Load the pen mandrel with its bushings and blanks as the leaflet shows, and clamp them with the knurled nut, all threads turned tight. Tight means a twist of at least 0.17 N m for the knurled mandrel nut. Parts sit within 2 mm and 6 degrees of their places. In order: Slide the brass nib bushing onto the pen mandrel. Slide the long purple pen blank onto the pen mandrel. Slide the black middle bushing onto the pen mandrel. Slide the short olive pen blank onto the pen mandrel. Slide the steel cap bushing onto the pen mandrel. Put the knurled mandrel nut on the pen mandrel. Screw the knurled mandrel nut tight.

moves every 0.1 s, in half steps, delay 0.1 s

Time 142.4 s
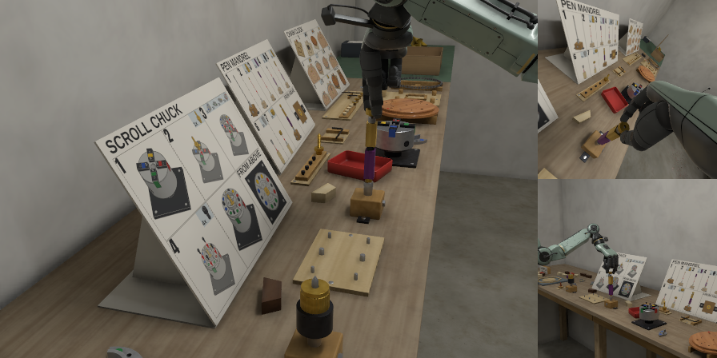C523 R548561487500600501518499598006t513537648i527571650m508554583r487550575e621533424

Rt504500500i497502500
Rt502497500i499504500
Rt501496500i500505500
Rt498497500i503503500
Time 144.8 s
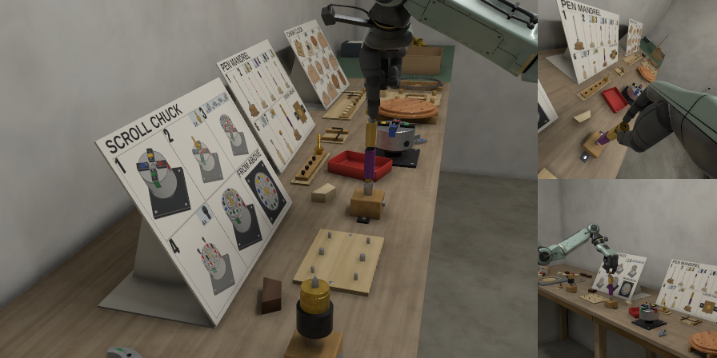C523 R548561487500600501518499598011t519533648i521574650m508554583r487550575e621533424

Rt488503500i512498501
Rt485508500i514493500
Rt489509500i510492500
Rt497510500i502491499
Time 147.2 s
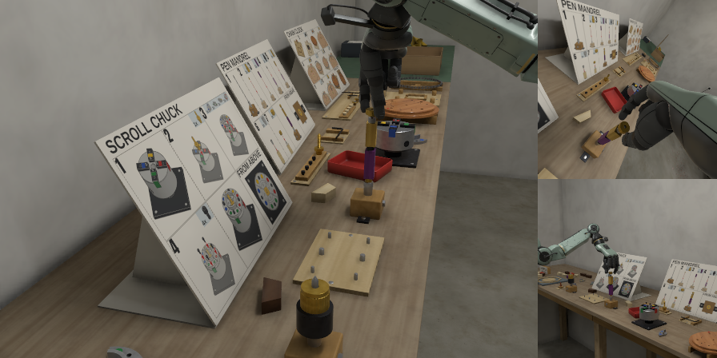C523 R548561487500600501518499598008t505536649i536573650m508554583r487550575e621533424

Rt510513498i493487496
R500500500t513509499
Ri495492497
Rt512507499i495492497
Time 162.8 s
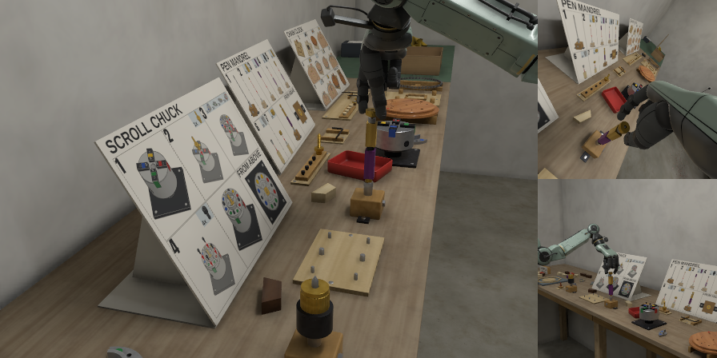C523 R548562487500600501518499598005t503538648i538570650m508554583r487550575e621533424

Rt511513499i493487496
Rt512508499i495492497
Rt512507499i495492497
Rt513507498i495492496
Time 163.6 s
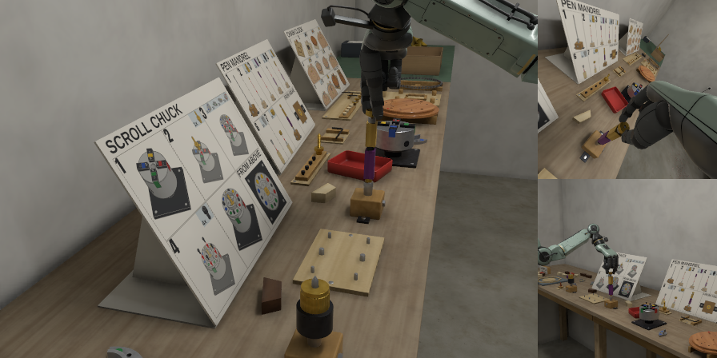C523 R548562487500600501518499598005t511538649i529569650m508554583r487550575e621533424

Ri496488496
Ri498488496
Rt502498500i498503500
Rt501496500i500505500
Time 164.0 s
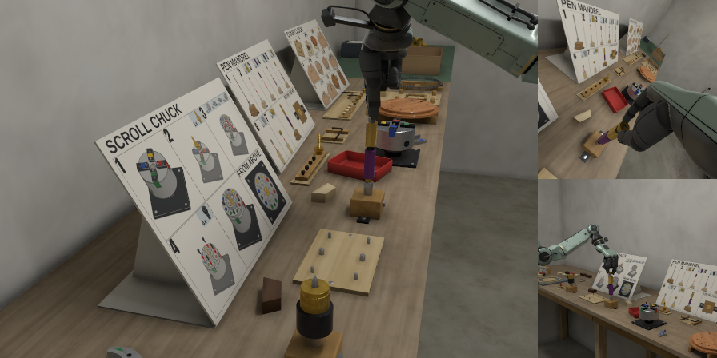C523 R548562487500600501518499598008t519535649i522572650m508554583r487550575e621533424

Rt499496500i501505500
Rt494499500i506502500
Rt488503500i512498500
Rt484507500i514493500
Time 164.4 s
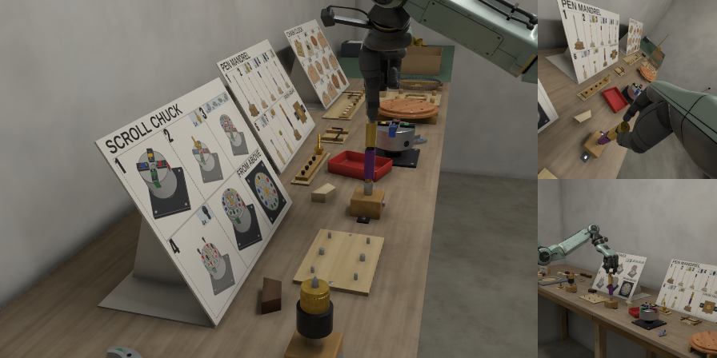C523 R548562487500600501518499598015t518532649i523577650m508554583r487550575e621533424

Rt489509499i511492499
Rt497510499i502491499
Rt507512499i496488498
Rt511513498i492486496
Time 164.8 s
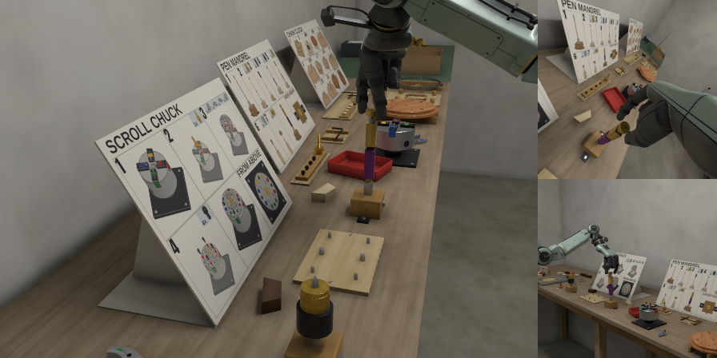C523 R548562487500600501518499598002t503540648i538569650m508554583r487550575e621533424

Rt512508499i494491497
Rt512507499
Rt512507499i495492496
Rt513509498i495492496
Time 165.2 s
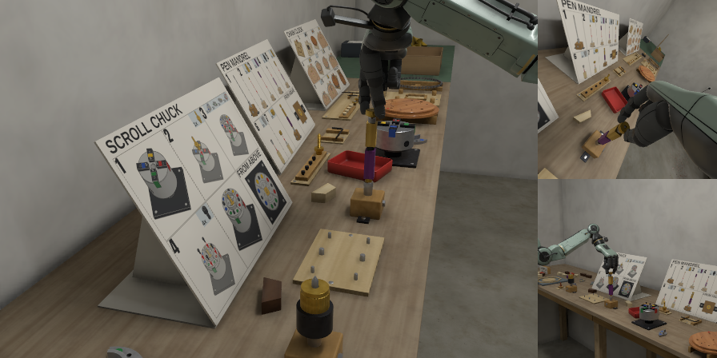C523 R548562487500600501518499598000t506541648i533566650m508554583r487550575e621533424

Rt513510497i494492495
Rt513511496i494491495
Rt513512496i495490495
Ri496489496
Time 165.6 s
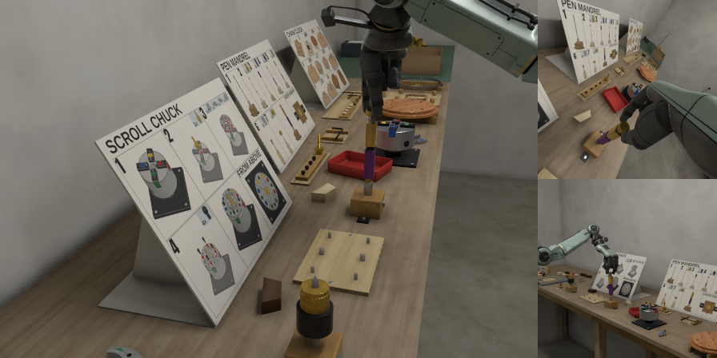C523 R548562487500600501518499598005t512537649i528570650m508554583r487550575e621533424

Rt510514496i497488496
Rt504499499i497502500
Rt502496499i499504500
Rt500496500i500505500
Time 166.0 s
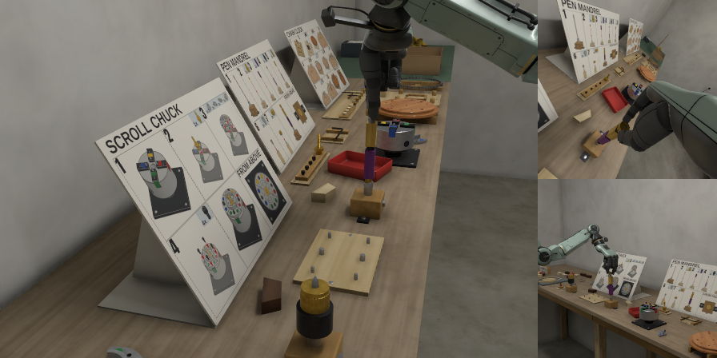C523 R548562487500600501518499598009t519535649i521573650m508554583r487550575e621533424

R500500500t496498500i504503500
Rt490501500i510499500
Rt485506500i514495500
Rt486508500i513492500
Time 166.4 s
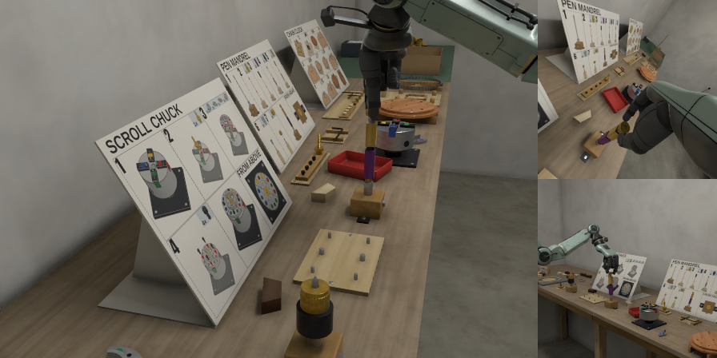C523 R548562487500600501518499598014t515532648i526577650m508554583r487550575e621533424

Rt494509500i506492500
Rt504511499i498489498
Rt510513499i492487496
Rt512509500
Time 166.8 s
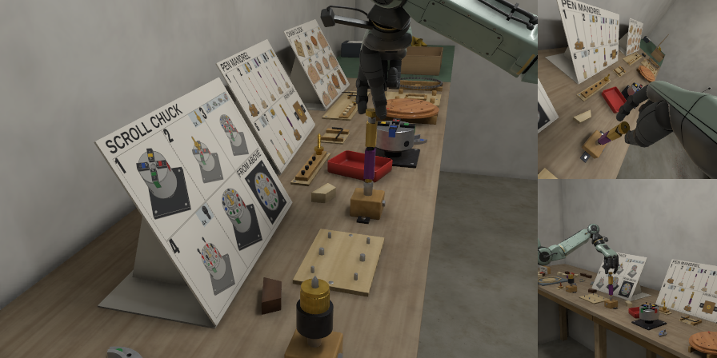C523 R548562487500600501518499598000t504541648i537567650m508554583r487550575e621533424

Rt512508499
Ri496492497
Rt512509498i495492496
Rt512509497i494492496
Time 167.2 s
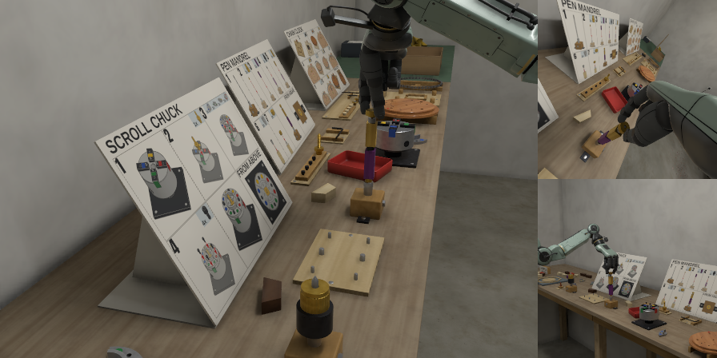C523 R548562487500600501518499598001t507540649i533566650m508554583r487550575e621533424

Rt513510497i494491496
Rt513511496i494490496
Rt512513496i495489496
Rt511514496
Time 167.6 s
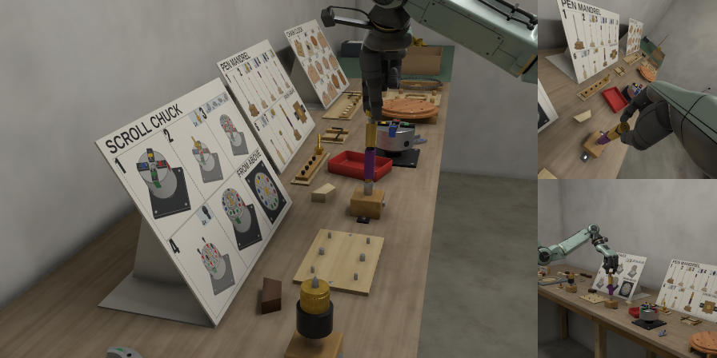C523 R548562487500600501518499598006t513537649i527570650m508554583r487550575e621533424

Rt505500500i497502500
Rt502498500i498504500
Rt501496499i499505499
Rt499497499i502504499
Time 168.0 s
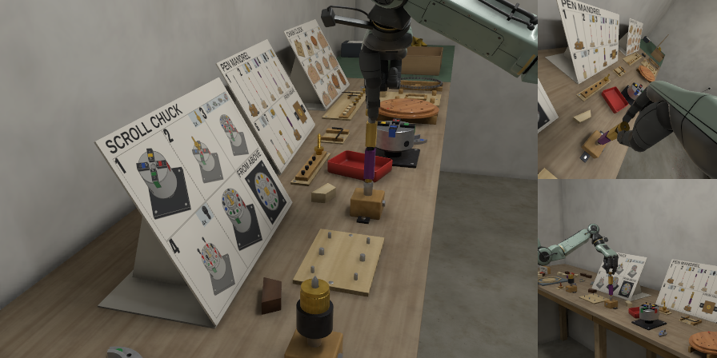C523 R548562487500600501518499598011t519534649i521574650m508554583r487550575e621533424

Rt493499500i508501500
Rt487504500i513497500
Rt485508500i514492500
Rt490509500i509492500
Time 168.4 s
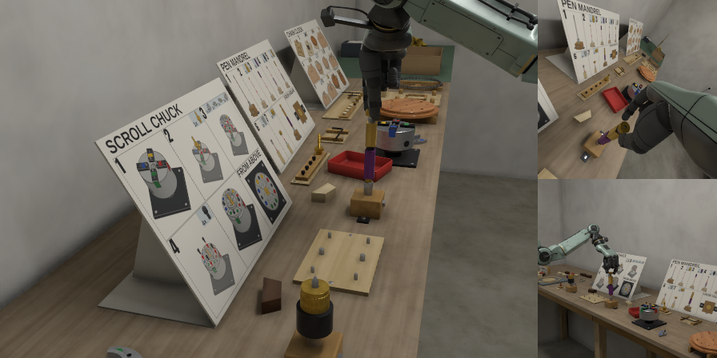C523 R548562487500600501518499598014t512532648i529576650m508554583r487550575e621533424

Rt499510500i501490499
Rt508512499i494488497
Rt511513498i492486496
Rt512508499i494492497
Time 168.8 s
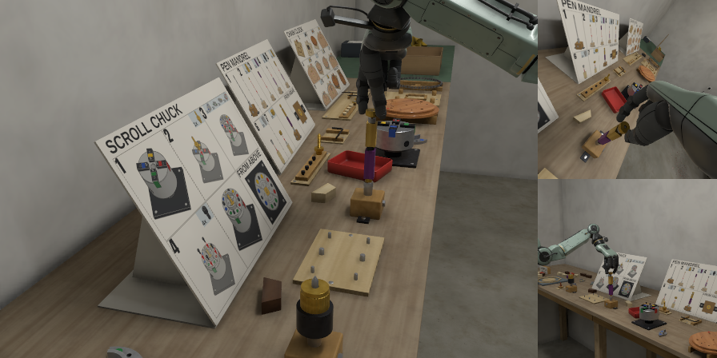C523 R548562487500600501518499598000t504542649i536565649m508554583r487550575e621533424

Rt512507499
Rt513508498i495492496
Rt513509498i495492496
Rt513510497i494491496
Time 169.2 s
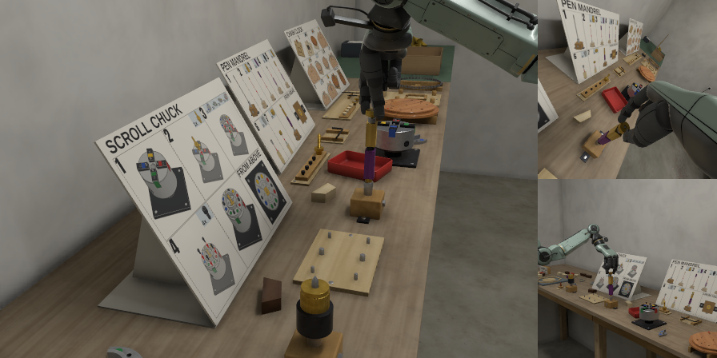C523 R548562487500600501518499598002t508540649i532567650m508554583r487550575e621533424

Rt513511497i494491496
Rt512512496i495490496
Rt511514496i496489496
hold
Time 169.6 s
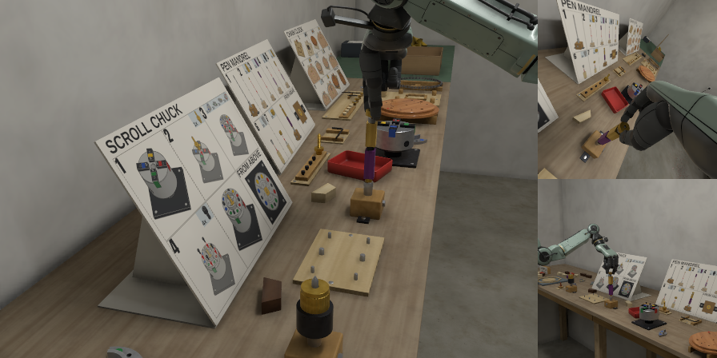C523 R548562487500600501518499598007t515536649i525571650m508554583r487550575e621533424

Rt503499500i497502500
Rt501496499i499505500
Rt500496499i500505499
Rt495498499i505503499
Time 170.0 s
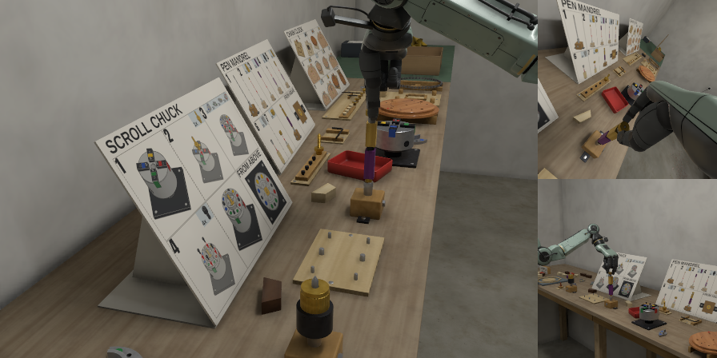C523 R548562487500600501518499598011t519534649i521574650m508554583r487550575e621533424

Rt489502500i511499500
Rt485507500i515494500
Rt487508500i512492500
Rt496509500i505491499
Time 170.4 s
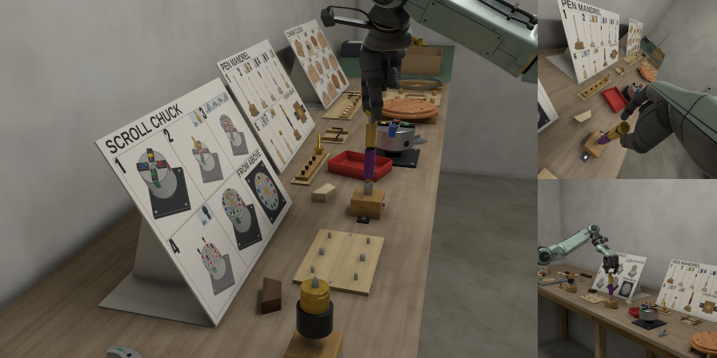C523 R548562487500600501518499598011t508534648i532575650m508554583r487550575e621533424

Rt505511499i496489498
Rt511513499i493486497
Rt513509500i494491498
Ri495492497
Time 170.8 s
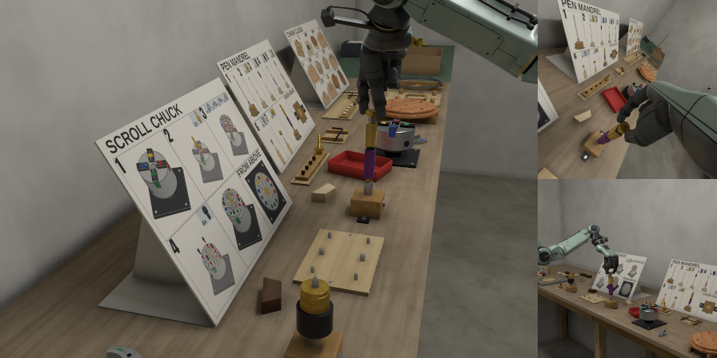C523 R548562487500600501518499598000t505542648i535565649m508554583r487550575e621533424

Rt512508499i494492496
Rt512509498i494492496
Rt513510497i494492496
R500502500t513511496i494491495
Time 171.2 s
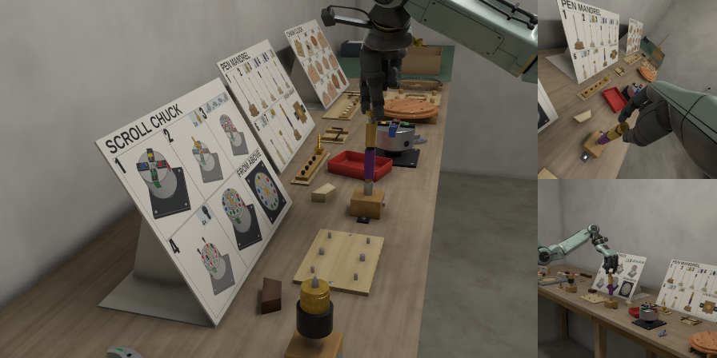C523 R548562487500600501518499598002t508539649i531568650m508554583r487550575e621533424

Rt513512495i495490495
Rt512513496i496489496
Rt510514496i497488496
Rt504500500i497502500
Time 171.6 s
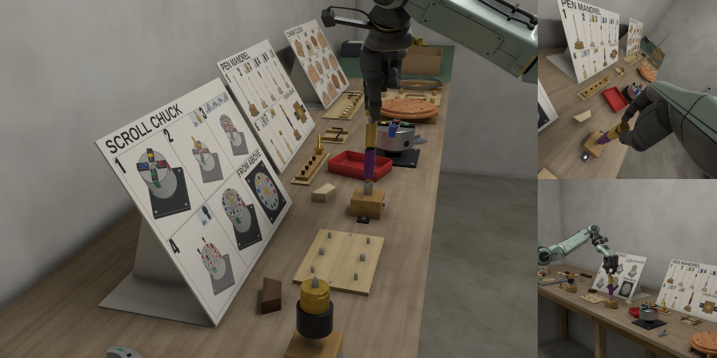C523 R548562487500600501518499598008t516536649i524571650m508554583r487550575e621533424

Rt502497500i499504500
Rt500496499i500505500
Rt497497499i503503500
Rt491500500i509500500
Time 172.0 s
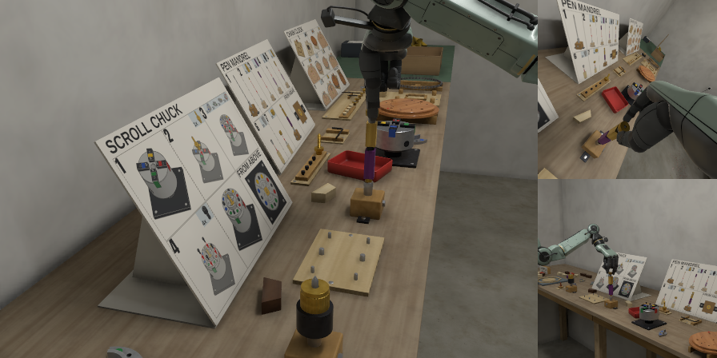C523 R548562487500600501518499598013t519533649i522575650m508554583r487550575e621533424

Rt486505500i514495500
Rt485508500i513492500
Rt492509500i507492500
Rt501511499i499490498
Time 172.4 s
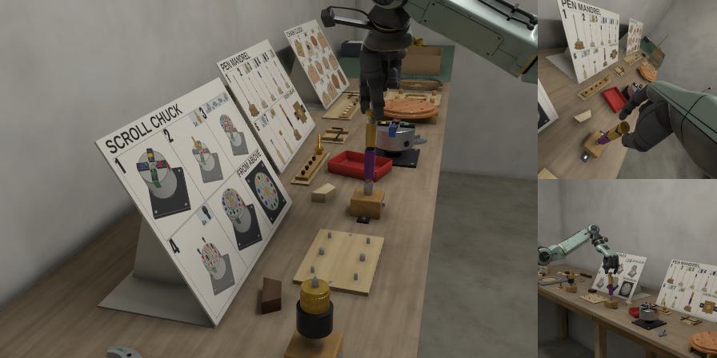C523 R548562487500600501518499598009t506535648i535573650m508554583r487550575e621533424

Rt510513499i494487496
Rt511513498i493487495
Rt512507499i495492497
Rt512507499i495492497
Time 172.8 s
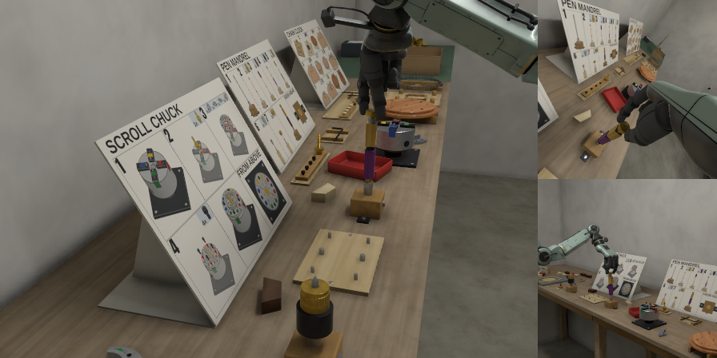C523 R548562487500600501518499598000t505543648i535565649m508554583r487550575e621533424

Rt513507499i494492497
Rt513509498i494492496
Rt513510497i493492496
Rt513511496i494491495
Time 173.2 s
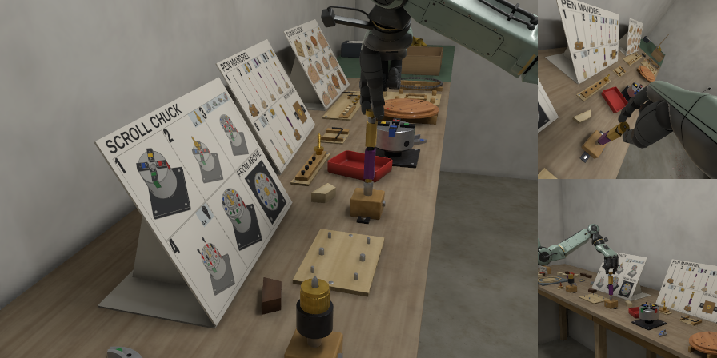C523 R548562487500600501518499598003t509539649i531568650m508554583r487550575e621533424

Rt513512496i495490496
Rt512513496i497488496
Ri498488496
Rt503498500i498503500
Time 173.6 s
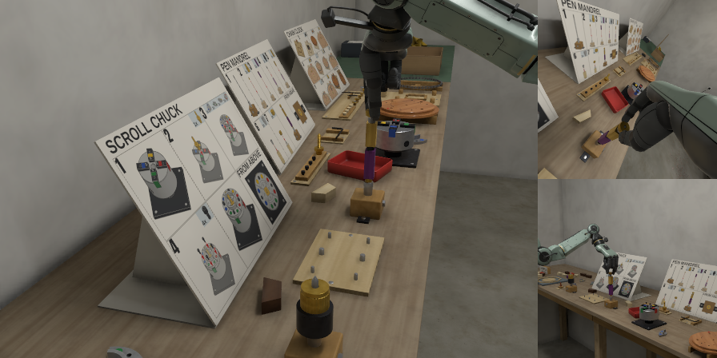C523 R548562487500600501518499598008t517535649i524572650m508554583r487550575e621533424

Rt500496500i499505500
Rt498496500i501505500
Rt493499500i506502500
Rt488503500i512497500
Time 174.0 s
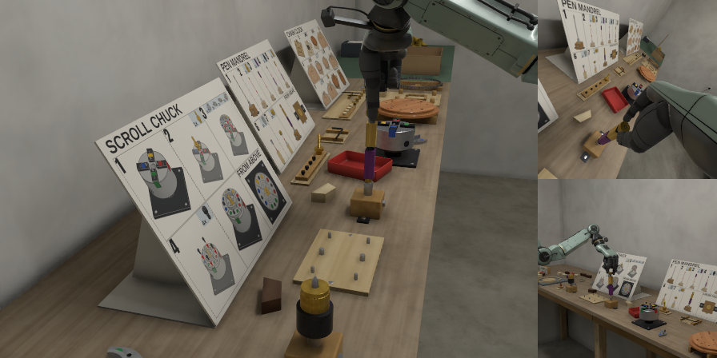C523 R548562487500600501518499598014t519532649i522576650m508554583r487550575e621533424

Rt485507500i514493500
Rt489509499i510492499
Rt498510499i503491499
Rt507512499i496489497
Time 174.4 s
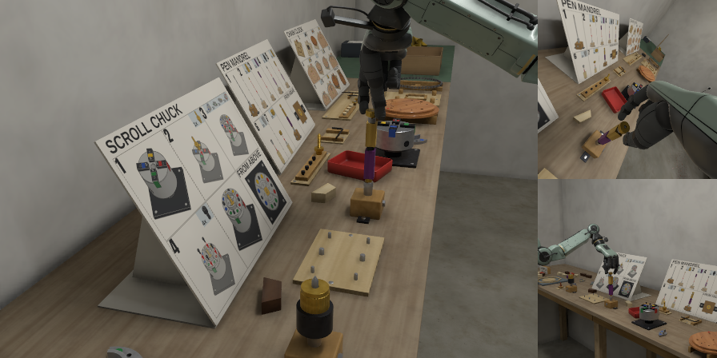C523 R548562487500600501518499598006t503537649i536571650m508554583r487550575e621533424

Rt511513498i493487496
Rt512508499i494491497
Ri495492497
Rt512507499i495492497
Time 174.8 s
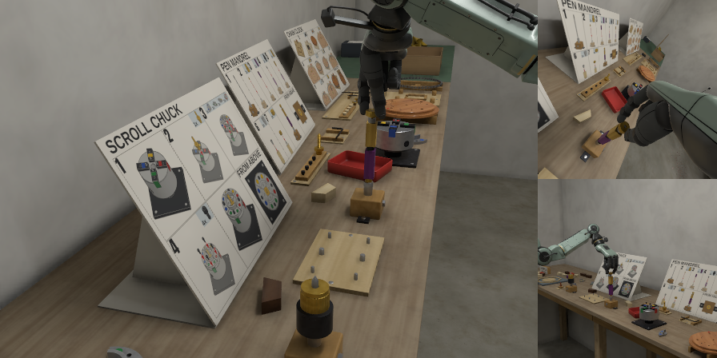C523 R548562487500600501518499598000t505543648i534566650m508554583r487550575e621533424

Rt512508498i494492496
Rt513509497i494492496
Rt513511497i494491496
Rt513512496i495490495
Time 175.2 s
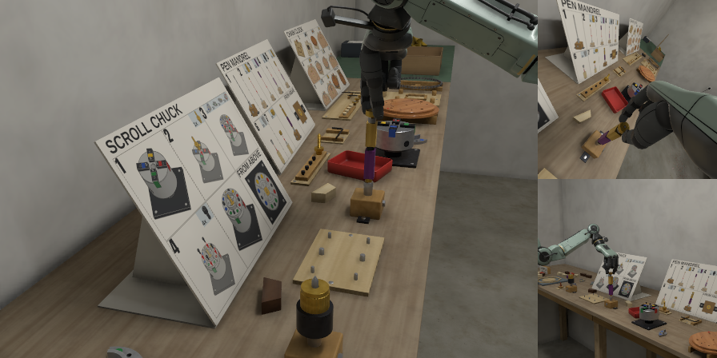C523 R548562487500600501518499598004t510538649i530569650m508554583r487550575e621533424

Rt512513496i496489496
Ri497488496
Rt504499500i497502500
Rt502496500i499505500
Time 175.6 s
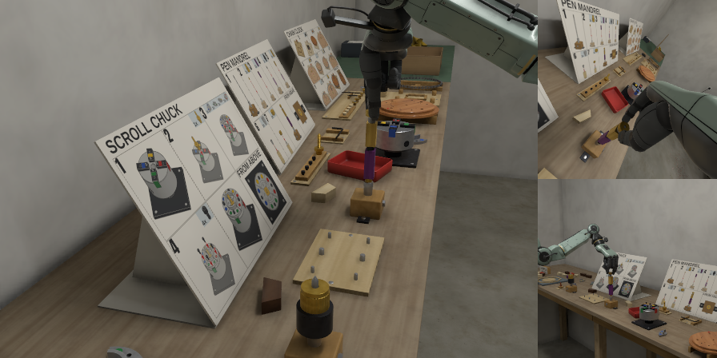C523 R548562487500600501518499598008t518535649i523572650m508554583r487550575e621533424

Rt500496500i500505500
Rt496498500i504503500
Rt490501500i510499500
Rt485506500i514494500
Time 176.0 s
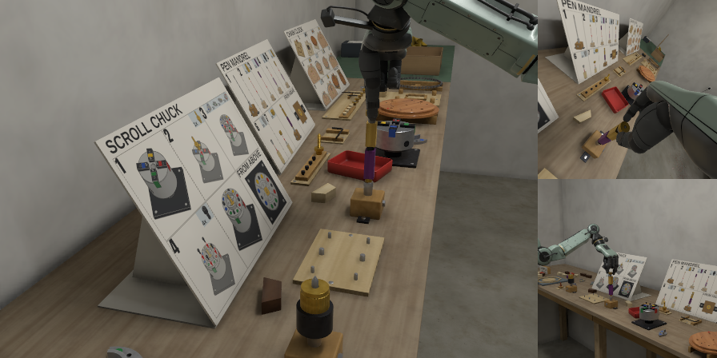C523 R548562487500600501518499598015t518532649i522577650m508554583r487550575e621533424

Rt486508500i513492500
Rt494509499i506492499
Rt504511499i498490498
Rt510513498i493487496
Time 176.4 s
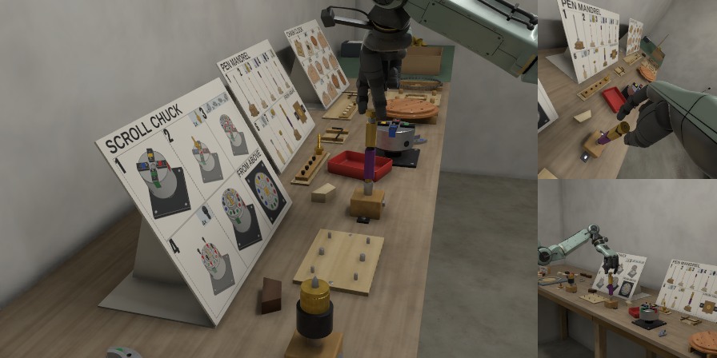C523 R548562487500600501518499598004t503539649i538569650m508554583r487550575e621533424

Rt512509500i493490497
Rt512508499
Ri495492497
Rt512509498i495492496
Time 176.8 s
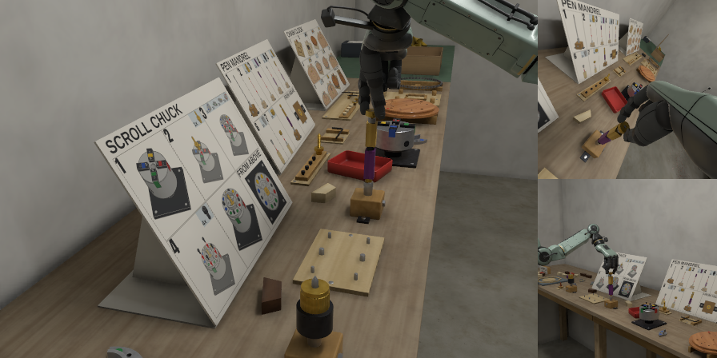C523 R548562487500600501518499598000t507541649i534566650m508554583r487550575e621533424

Rt512509497i494491496
Rt513510496i494491495
Rt513511496i494490495
Rt512513496i495489495
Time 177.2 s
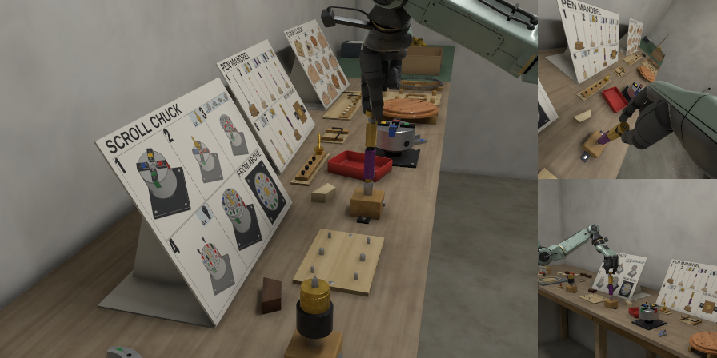C523 R548562487500600501518499598005t511537649i529570650m508554583r487550575e621533424

Rt511514496
Rt504500499i497502500
Rt502498499i499504500
Rt501496499i500505500
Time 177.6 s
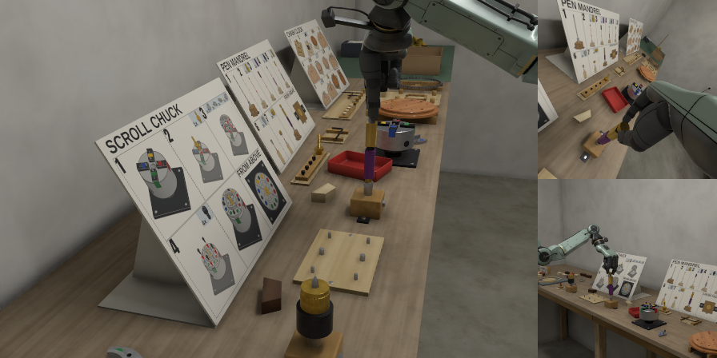C523 R548562487500600501518499598009t519535649i522572650m508554583r487550575e621533424

R500500500t499497500i502504500
Rt492499500i507501500
Rt486504500i512496500
Rt485508500i514492500
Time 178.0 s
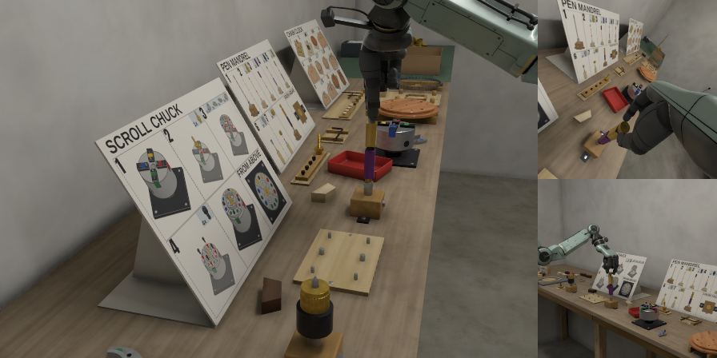C523 R548562487500600501518499598015t517531648i524577650m508554583r487550575e621533424

Rt491509500i509492500
Rt500510500i501491499
Rt508512499i495488497
Rt511513499i493486496
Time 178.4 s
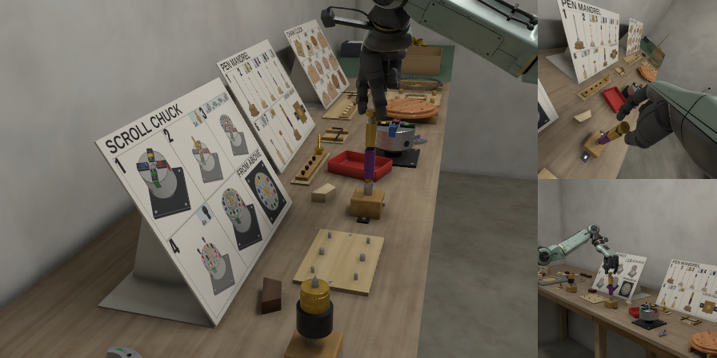C523 R548562487500600501518499598001t503540648i537568650m508554583r487550575e621533424

Rt512508499i495491497
Ri495492497
Rt512508498i494492496
Rt512509498i493492496
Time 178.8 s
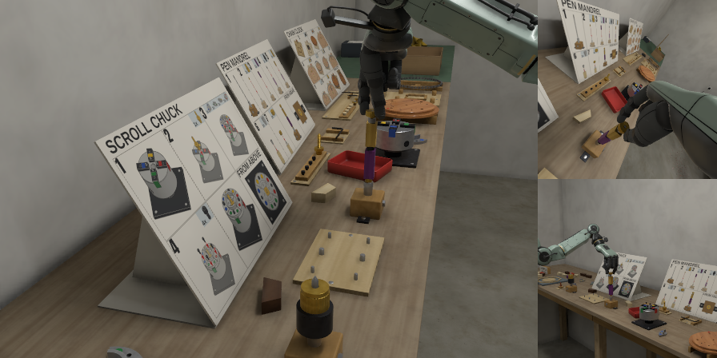C523 R548562487500600501518499598000t507541648i534566650m508554583r487550575e621533424

Rt513510497
Rt513511497i494491496
Rt513512496i495490495
Rt512513496i495489495
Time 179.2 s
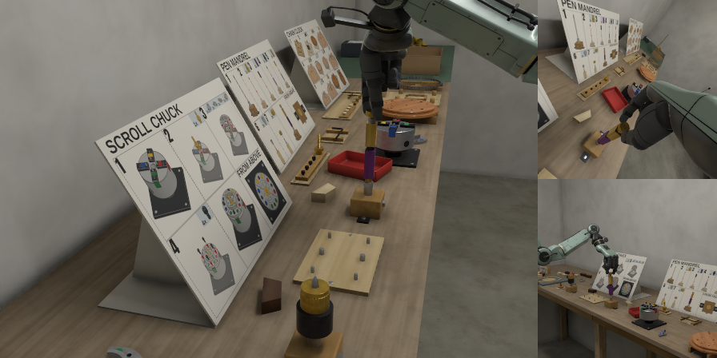C523 R548562487500600501518499598005t512537649i528570650m508554583r487550575e621533424

hold
Rt503499499i497502500
Rt501496499i499505500
Ri501505500
